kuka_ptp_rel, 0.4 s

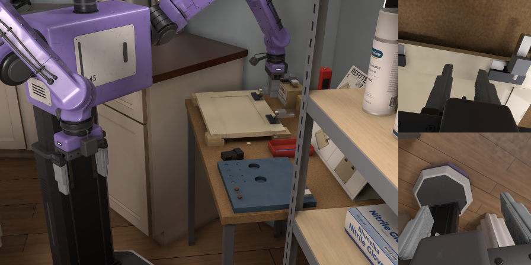R joints 166 28 5 140 118 44 -149, 340 -250 981, 0 0 -100, -1 -100 0, 94. L joints 146 41 -59 94 31 -43 -22, 233 678 898, 0 0 -100, 76 -65 0, 33. Torso joints 784. Base. Camera 1145 -757 1548, -60 67 -44, 74 67 1

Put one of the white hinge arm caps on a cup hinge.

R: PTP_REL {A1 0.04, A2 -0.03, A3 0.03, A4 0.05, A5 0.01, A6 -0.01, A7 0.05}
L: PTP_REL {A1 -4.15, A2 -9.59, A3 9.93, A4 6.26, A5 1.30, A6 3.56, A7 8.28}
